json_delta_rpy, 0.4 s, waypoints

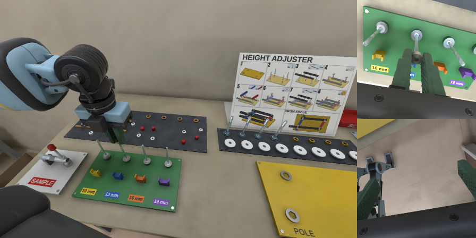R 322 -500 1098, 0 0 -100, 0 -100 0, 110. L 405 274 925, 0 0 -100, 19 -98 0, 15. Base. Head 18 43. Camera 217 26 1240, 70 23 -68, 31 -95 0

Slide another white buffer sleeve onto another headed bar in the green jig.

{"left": {"position": {"x": 0.1, "y": -0.1, "z": -37.0}, "grip": 0.00}, "base": {"forward": -0.1, "left": 0.1, "turn_left": 0.0}, "head": {"pan": -0.2, "tilt": 0.0}}
